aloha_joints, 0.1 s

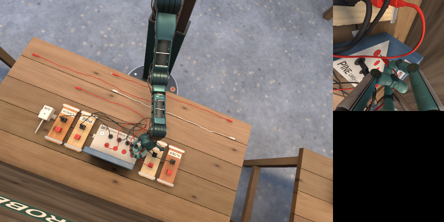R joints -19 35 66 -8 -94 48, 658 96 107, 67 -39 -63, 55 -32 78, 16, tips 0 30 107, 9 5 150, -8 5 150. Torso joints 757. Base. Camera 728 119 1194, -31 5 -95, -34 93 16
[-0.339, 0.612, 1.150, -0.143, -1.634, 0.842, 0.11, 0.000, 0.030, 0.107, 0.009, 0.005, 0.150, -0.008, 0.005, 0.150, 0.757, 0.000, 0.000, 0.000]

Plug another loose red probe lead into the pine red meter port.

[-0.329, 0.640, 1.104, -0.123, -1.650, 0.834, 0.01, 0.000, 0.030, 0.107, -0.003, 0.000, 0.144, 0.003, -0.001, 0.143, 0.757, 0.000, 0.000, 0.000]
